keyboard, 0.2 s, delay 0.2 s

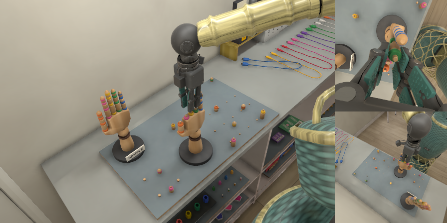R 13 605 670, 0 100 0, 64 0 -77, 18. Camera 892, -7 69 72, 99 11 0

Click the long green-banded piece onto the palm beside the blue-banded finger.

> f6 x18
